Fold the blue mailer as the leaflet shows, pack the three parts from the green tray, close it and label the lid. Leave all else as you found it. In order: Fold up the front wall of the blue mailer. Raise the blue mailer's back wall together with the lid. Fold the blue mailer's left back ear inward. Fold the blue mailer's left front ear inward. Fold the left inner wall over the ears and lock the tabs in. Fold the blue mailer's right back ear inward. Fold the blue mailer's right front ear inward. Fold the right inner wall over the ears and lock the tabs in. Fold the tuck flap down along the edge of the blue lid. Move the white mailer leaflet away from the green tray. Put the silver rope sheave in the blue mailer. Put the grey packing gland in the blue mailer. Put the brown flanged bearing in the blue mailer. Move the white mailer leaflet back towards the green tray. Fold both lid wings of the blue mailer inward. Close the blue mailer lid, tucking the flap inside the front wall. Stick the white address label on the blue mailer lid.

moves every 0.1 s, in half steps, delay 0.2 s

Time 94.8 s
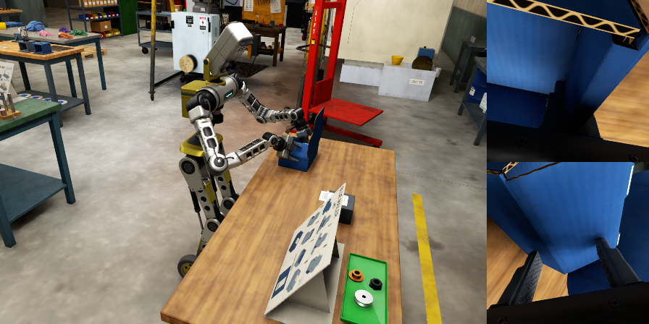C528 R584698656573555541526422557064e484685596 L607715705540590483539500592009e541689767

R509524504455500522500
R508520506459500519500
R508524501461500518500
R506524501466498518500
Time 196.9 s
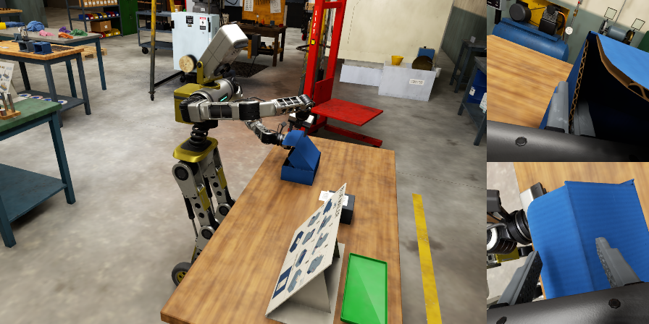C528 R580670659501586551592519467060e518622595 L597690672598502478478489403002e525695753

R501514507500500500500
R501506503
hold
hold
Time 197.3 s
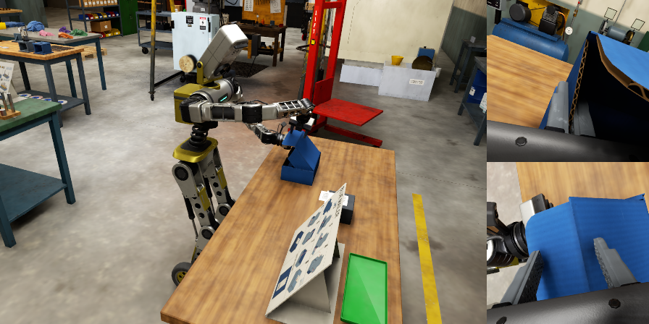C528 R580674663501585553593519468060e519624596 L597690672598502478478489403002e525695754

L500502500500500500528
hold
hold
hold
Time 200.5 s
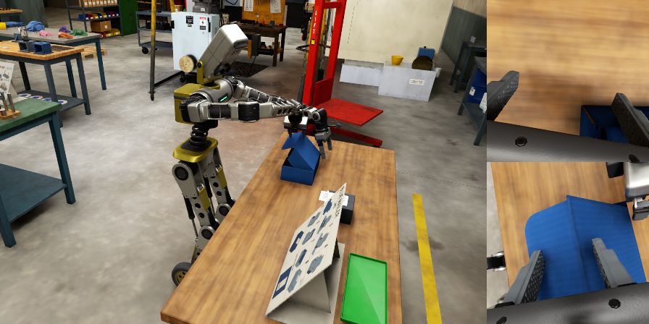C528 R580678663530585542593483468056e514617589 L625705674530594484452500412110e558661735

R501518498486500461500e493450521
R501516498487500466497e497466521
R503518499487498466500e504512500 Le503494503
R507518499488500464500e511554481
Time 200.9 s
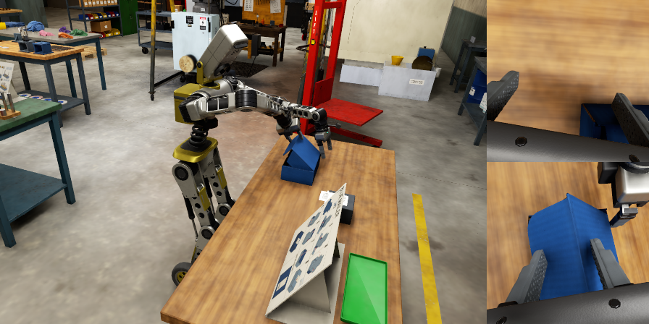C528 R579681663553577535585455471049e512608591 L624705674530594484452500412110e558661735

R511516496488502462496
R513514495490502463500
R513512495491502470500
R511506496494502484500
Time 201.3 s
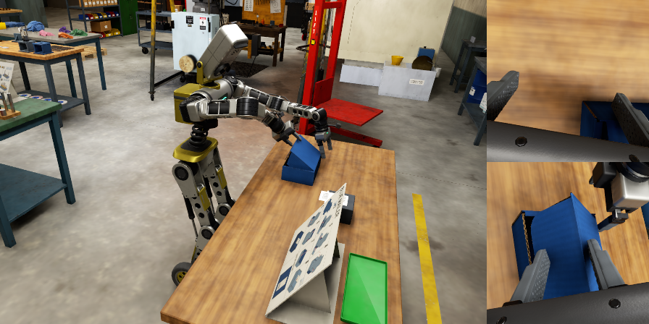C528 R579685663572564529570432477046e513616589 L625705674530594484452500412110e558660735

hold
hold
R503512497497502492496
R496524498496502489494
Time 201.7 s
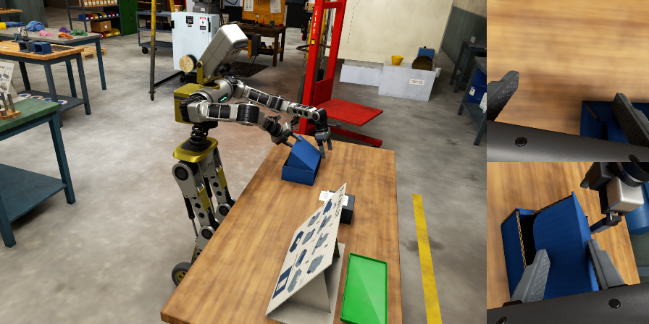C528 R580686663578557527562425479046e514622588 L625705674530594484452500412110e558660735

R488528501502502505500
R486530502507502523517
R483536503512502538500
R482542505514502543500e503476512
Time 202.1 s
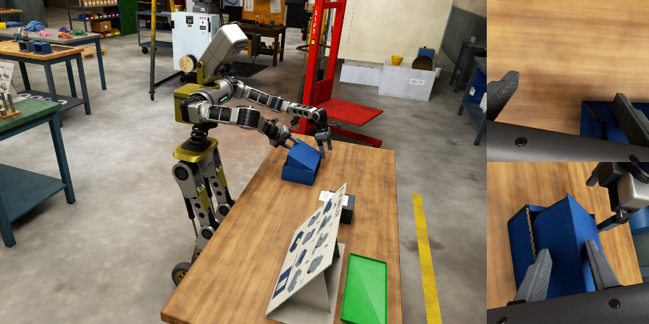C528 R578690664577558527563425479040e515626588 L625705674530594483452500412110e558660735

R487544505509500528500e506496511
R495542502e507524505
R500534500e504524502
R500524500
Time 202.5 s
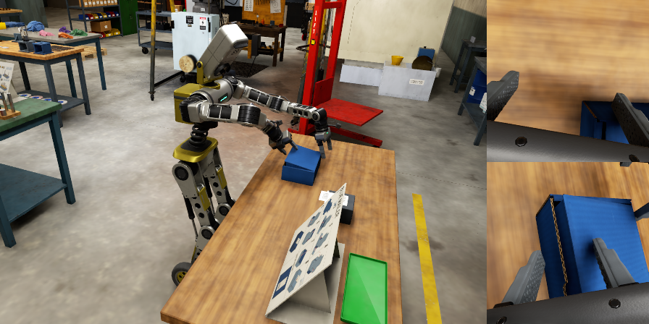C528 R575699664562571532578444474058e515624589 L625705674530594484452500412110e558660735

R500512500
hold
hold
R498496499 L497474503
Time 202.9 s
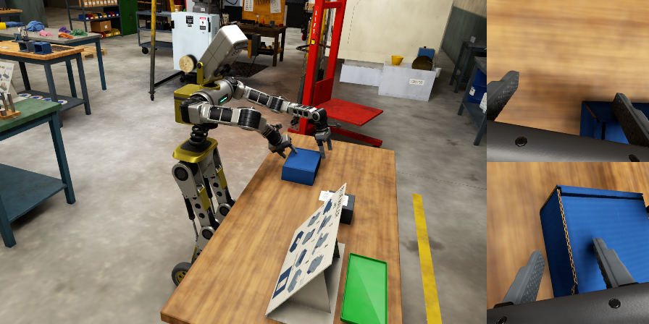C528 R574703664562571532578444474058e516628589 L625705674530594484452500412110e559660735

R495486498 L489448504500504500460
R490472493 L473428501495518496460
R484462491 L453426497492536492460
R482454492 L432434492488558488500
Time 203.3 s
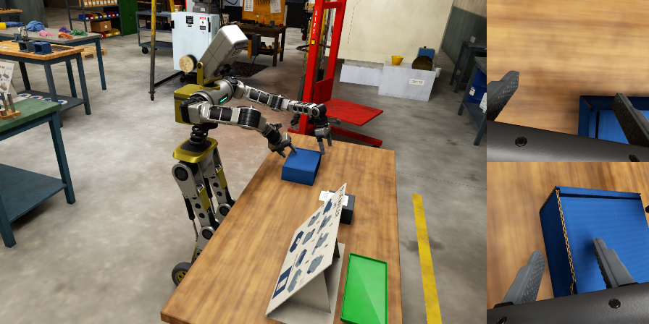C528 R574701664562572532578444474058e515627589 L623697674530594482449500414110e559659737

R483454484498502499472 L418450488486572487500
R495470437491508491500 L430466491487560490500e482500555
R508486388483514484500 L453478492490542493460
R511494365480518480500e449500438 L476490494495522496460
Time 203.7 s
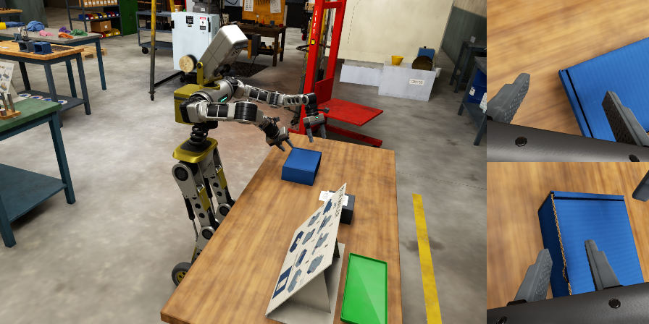C528 R570692657565571528576441473030e510618583 L606683673525588459415500447070e556658753

R511494365479518478500e445504441 L493498497498508499460
R511492367479518478500e445508447 L500500500500502500470
R509492366478518480500e437524444
R510490364478518480500e431538443
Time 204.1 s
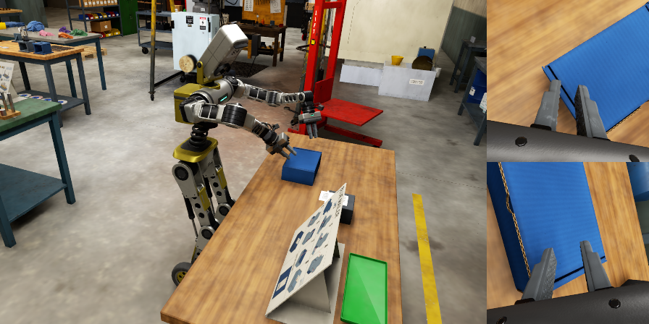C528 R572690631577563511564427474030e501619572 L603682672522586455410500456004e555658755

R510490364478518480500e429548449
R510492364478520480500
R509492366478520480500
R507490370478518480500
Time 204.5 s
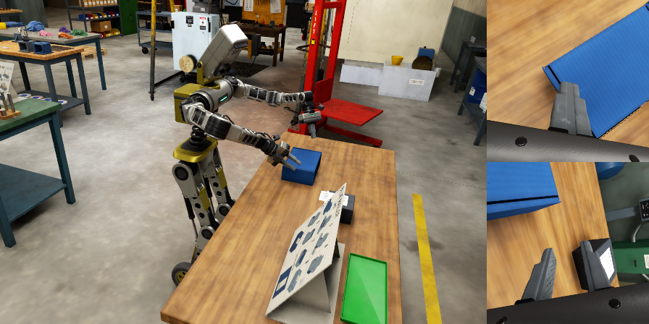C528 R574688600586551490548415479030e485626560 L603682672523586455410501456000e555658755

R507490376480516480500
R504492406487512485500e470510489
R502494440491508490500e488506497
R501498472
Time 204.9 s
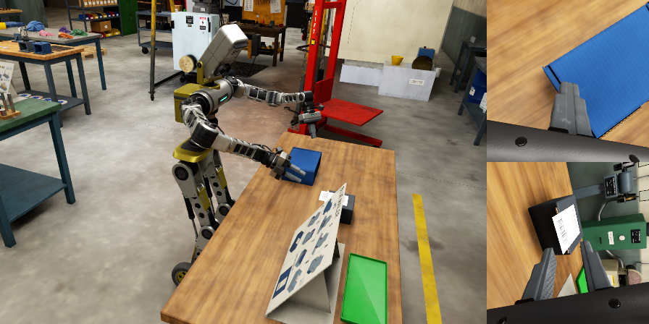C528 R576686572589535472533406488030e474632555 L603682672522586455410501456000e555658755

R500500491498502499500
hold
hold
L500500500
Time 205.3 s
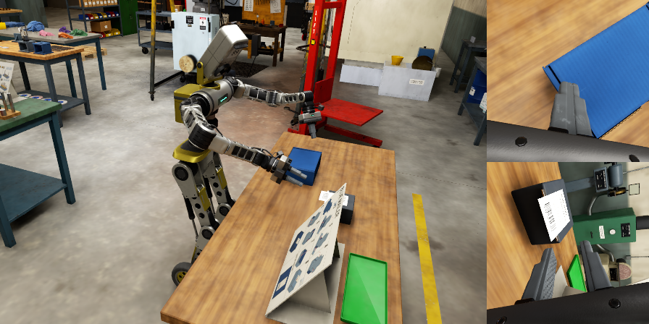C528 R576685567590531468529405490030e472633554 L603682672523586455410501456000e555658755

hold
R508508501499500497500
R521524503499500493500
R536544503496500489500
R553558504494500484500
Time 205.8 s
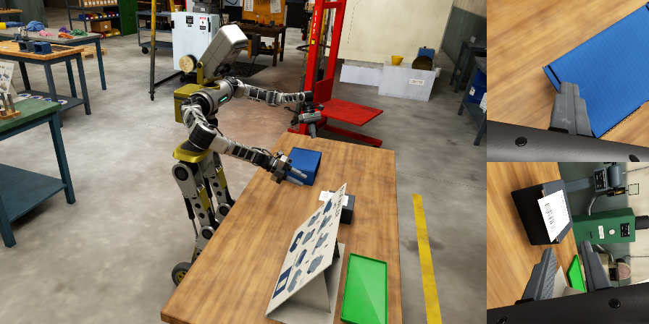C528 R577686567590530468528405490030e473633554 L603682672523586455410501456000e555658755

R559556500494500480500
R556542492494500480500e555550535
R548524486494500484500
R541510487497500492500
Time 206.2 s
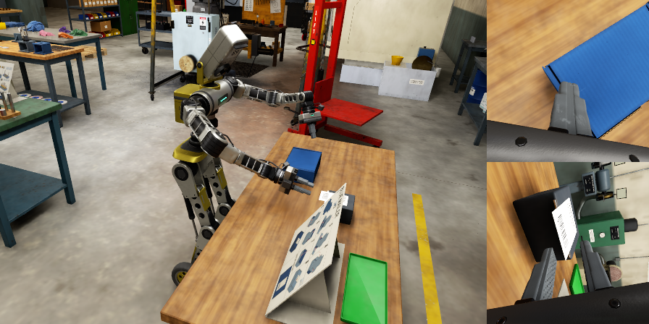C528 R587697567593518467517402494030e484645559 L603682672523586455410501456000e555658755

R531504490
R521500492
R511500494
hold
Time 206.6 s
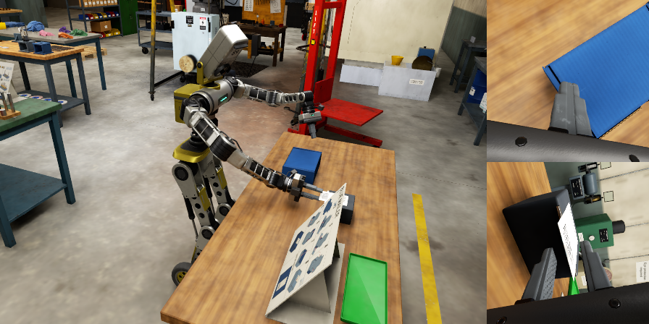C528 R597700565594510467510401497030e491650565 L603682672523586455410501456000e555658755

hold
R500500500500500500470
R500500500
hold
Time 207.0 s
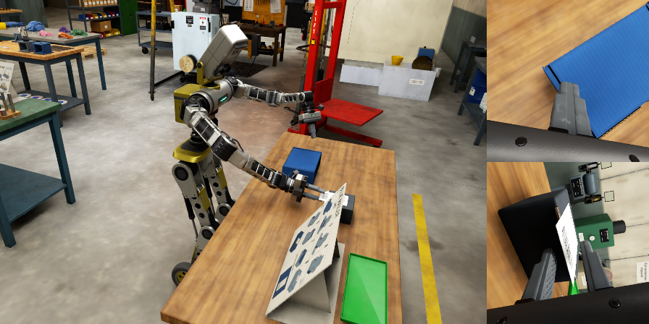C528 R598700564594511467510401497030e492650565 L603682672523586455410501456000e555658755

hold
R499502502500500500500
R499494502500500496500
R497480503497500492500
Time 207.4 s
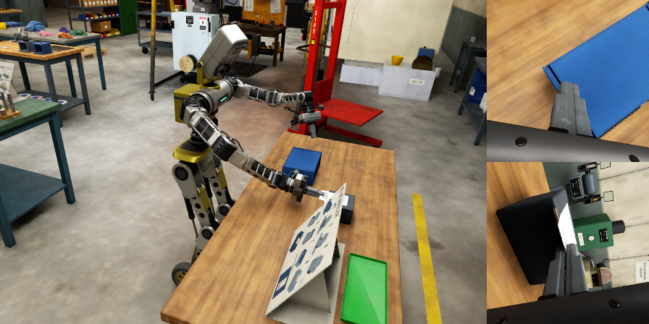C528 R598700564594510467509401497000e492650565 L603682672523586455410501456000e555658755

R489456504495500487500
R483440503495500487500e483478484
R482444507497500492500e481470483
R482454507
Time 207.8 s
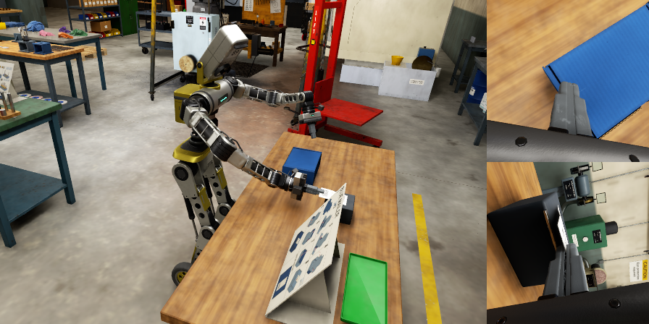C528 R597695565594504467504400499000e490650564 L603682672522586455410501456000e555658755

R488474503
R497490501
hold
hold
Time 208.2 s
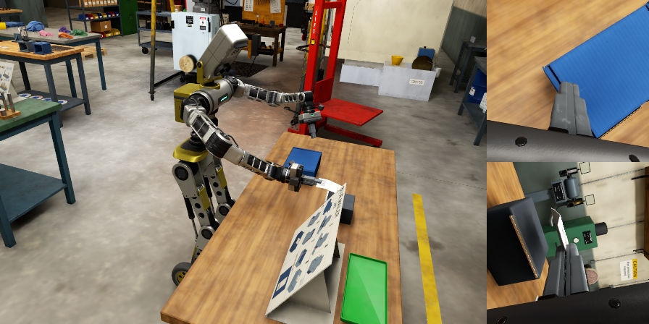C528 R593685566594500467500400500000e486645561 L603682672523586455410501456000e555658755

R489500519
R477500547
R463498580
R451498605e512506507
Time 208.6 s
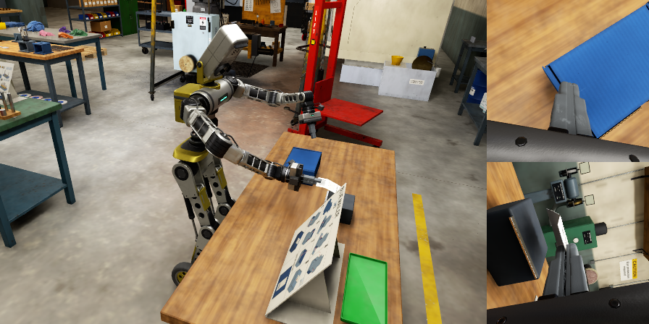C528 R593685567594500467500400500000e486645561 L603682672522586455410501456000e555658755

R444498617e522510514
R447496621e532520523
R456498625501498498500e545530537
R468502626e556536551
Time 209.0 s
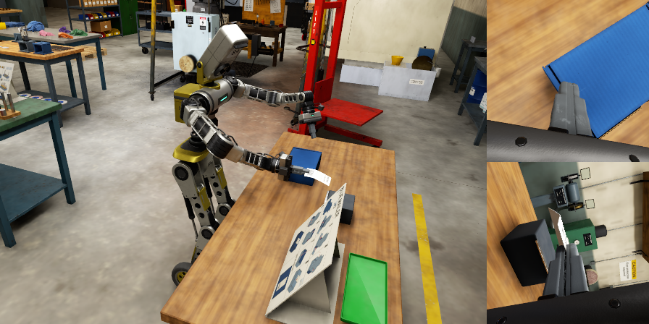C528 R581685592594500467500400500000e490648564 L603682672523586455410501456000e555658755

R487506628e567542571
R504508631e572542589 L499502497
R513510630e567540600 L495506482499502502500
R515514625e555540603 L490512463501506503500
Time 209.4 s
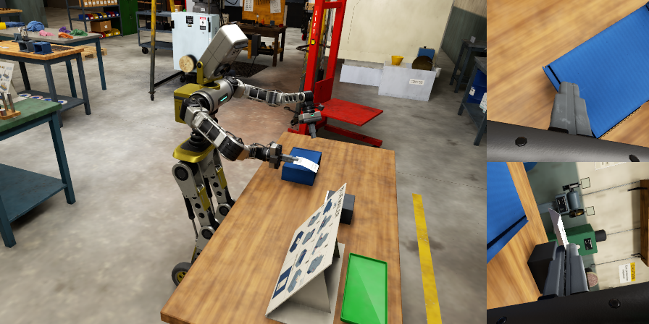C528 R576685620595500468500400500000e505656579 L603682672523586455410501456000e555658755

R513522593 L483522434502510501500
R507532558499500502500 L477530409503514499500
R499534526501500507500 L474532397504516500500
R496532509505498513500 L476530402504516502500
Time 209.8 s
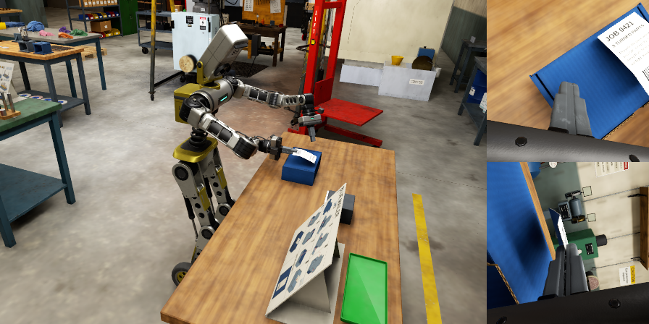C528 R578689643595500467500400500000e512663594 L601685664519587455408500460000e557659748

R496524500508498521500 L480522426502512501500
R496518500507500523500 L486514452500508500500
R497510501505500518500 L493506477
R497508501505500513500 L499502493
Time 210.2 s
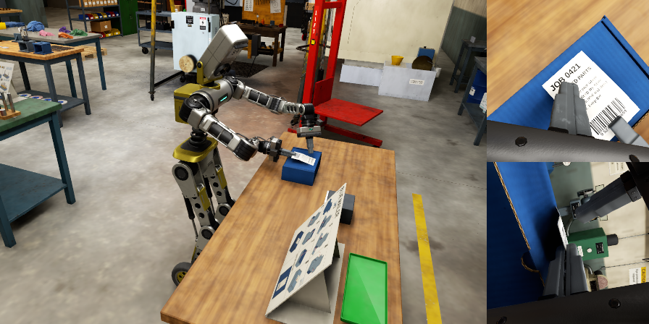C528 R578695646594510468510401497000e512666597 L596691643514588455404500471000e558661731

hold
hold
L500504500
L500510500
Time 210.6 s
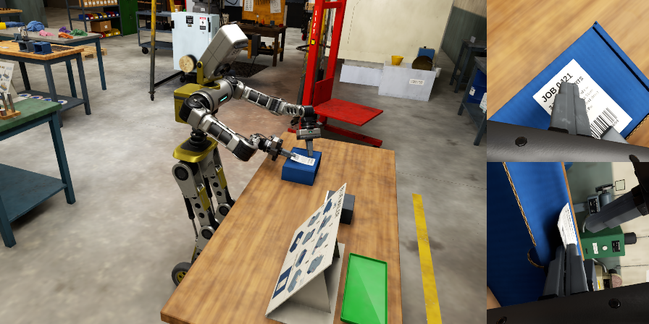C528 R577697646592521468519402493000e512666596 L595692640513588455404500472000e558661729

L500518500
L500524500
L500526500
L500524500
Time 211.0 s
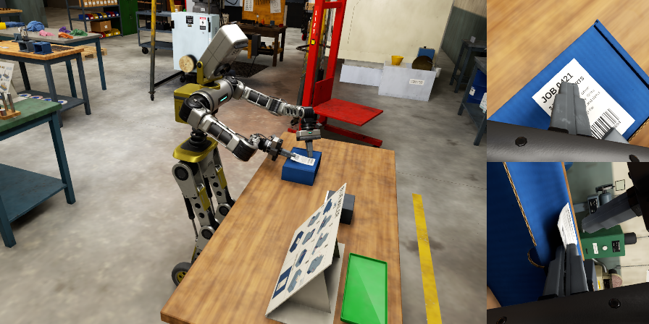C528 R577697646593521468519402493000e512666596 L595694640513588455404500472000e558662729

L500520500
L499512502
R502494501 L499512502
R503488499500500500514e505488498
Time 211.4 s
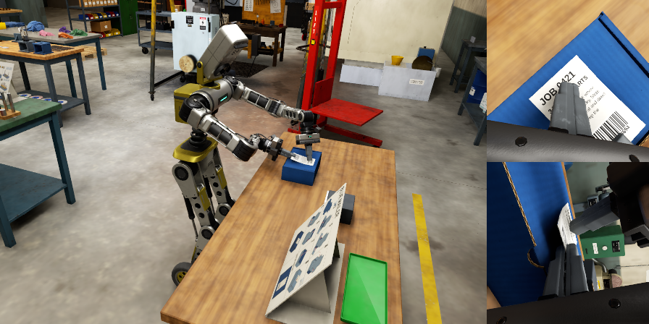C528 R577697646593520468519402493000e512666596 L595698640513588454404500472000e557664729

R500488500
R495492502
R484494506499500497500
R471494511498500495500
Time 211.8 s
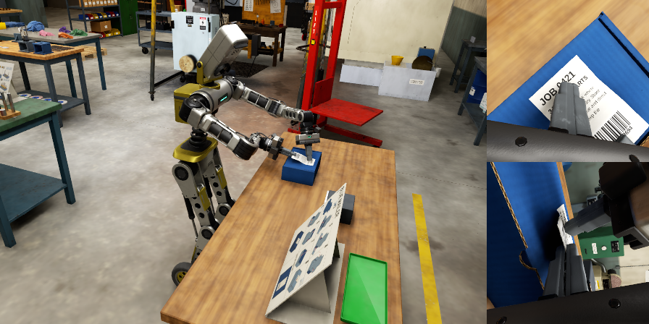C528 R578695646593520468519402493000e512664596 L595699640514588454404500472000e557664729

R453496518497498492500
R441494515498498490500 L502508501
R453488473498500490500e488498473 L491496505
R467482426498502490500e478476436 L476486509
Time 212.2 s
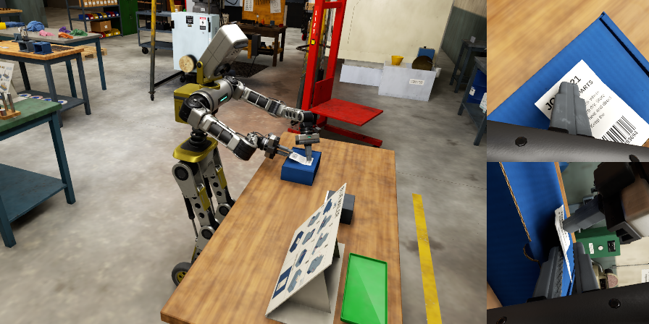C528 R570694649593516468515401495014e511667597 L594699640513588454404500472000e557664729

R473480403498502490500e462472418 L464492512
R476480402497504492500e443488416 L459506515
R477482403495506491500 L466504513
R478484401495508491500 L470492509
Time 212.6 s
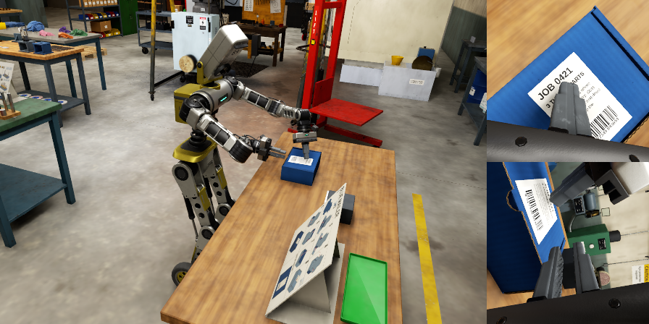C528 R563691636594510468509400496014e507663585 L590697642513588454404500472000e557665732

R479486403497508492500 L462496512
R480488410499508493500 L453508517e495504526
R486490433498506495500 L467516511e495506517
R493494457497504497500 L489514504
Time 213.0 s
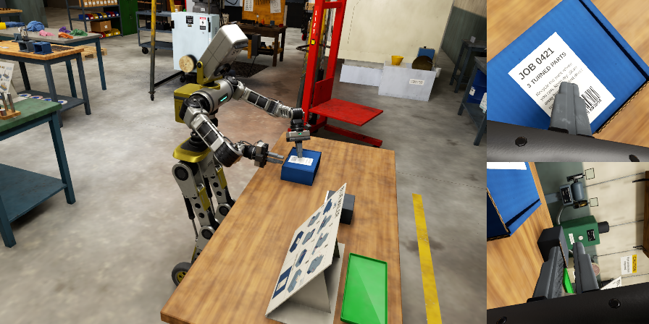C528 R557687611592502462502400499014e489657566 L580698645513588455404500472000e555667739

R496498479 L500510500
hold
hold
hold
